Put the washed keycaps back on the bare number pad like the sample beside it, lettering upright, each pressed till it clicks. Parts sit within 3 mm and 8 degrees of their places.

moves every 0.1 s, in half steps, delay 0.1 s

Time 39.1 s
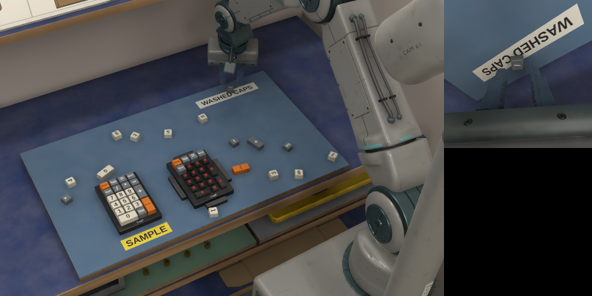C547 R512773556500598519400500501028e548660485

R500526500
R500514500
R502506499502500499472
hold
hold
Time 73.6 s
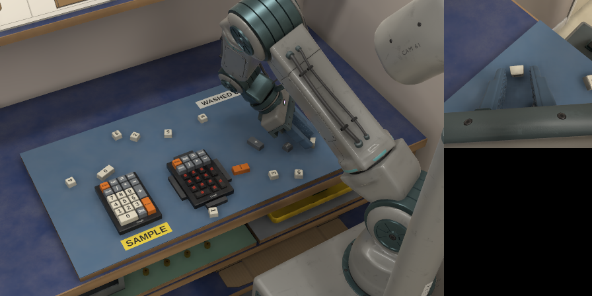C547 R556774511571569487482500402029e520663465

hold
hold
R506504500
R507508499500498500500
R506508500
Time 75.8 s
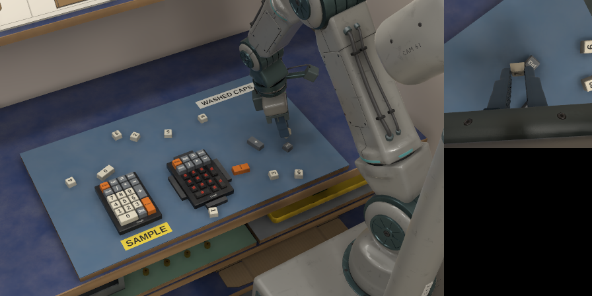C547 R540770514524597500503499400016e543644462

R448500510494482555500
R448500510492482553500
R448502510490482553500
R447502508488480554500
R445502509485480554500
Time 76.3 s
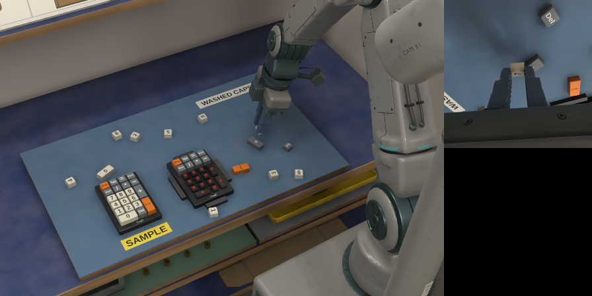C547 R526770516477597495520500402016e566643472

R447502511485482554500
R448508510483482551500
R454512507483484548500
R465514505485488536500
R478514502492492522500
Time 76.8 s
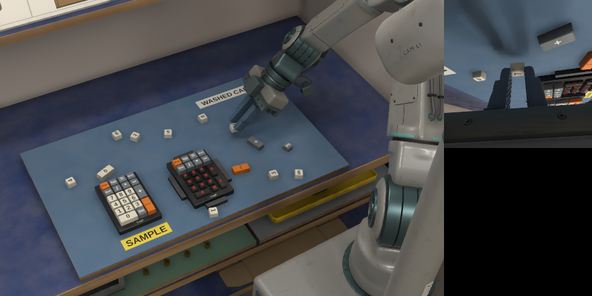C547 R512771518439576476536500407016e588659491

R489516499496496511500
R496518498
R500516500
R500512500
R500510500
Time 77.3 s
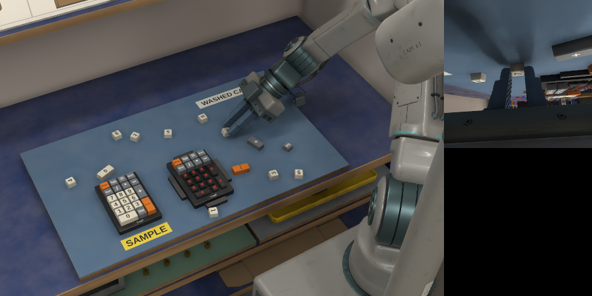C547 R509775519432568471540500408016e592668497

R500512500
R500514500
hold
hold
R500508500
R500504500500500497513
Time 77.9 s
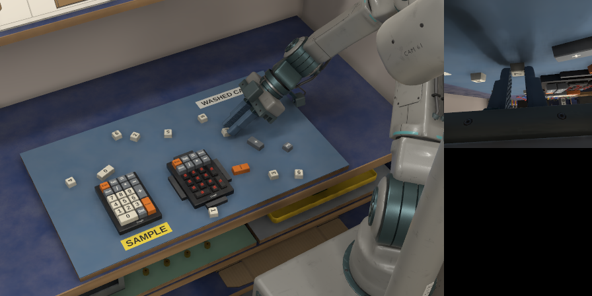C547 R509775519432567471540500408016e592669498

hold
hold
hold
R500498500502500499500
R500494500504500492500
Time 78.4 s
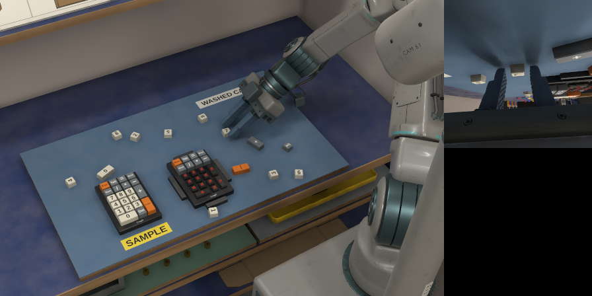C547 R509775519432568471540500408029e592669498

R499488498507500484500
R499486498514500467500
R499488498520500452500
R496488498525500443500
R496488498525500440500
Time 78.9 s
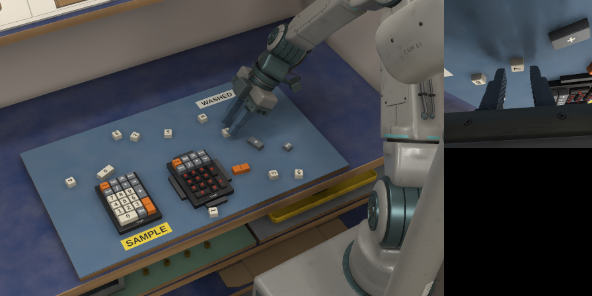C547 R509773519454586480540500408029e578657490

R498488501526500441500
R498490501525500445500
R498492501518500459500
R501496502511502473500
R504500502
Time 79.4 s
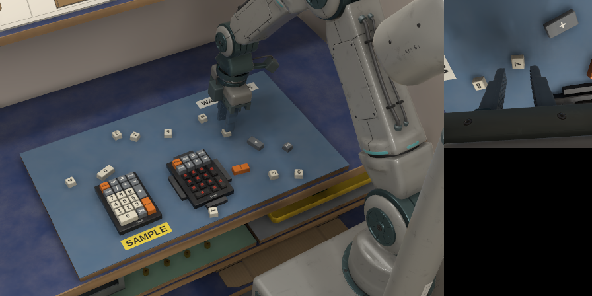C547 R509770518496600498540500408029e548647471

R500500500503500495500
hold
hold
R503518500e491508505
R506532500e487514513
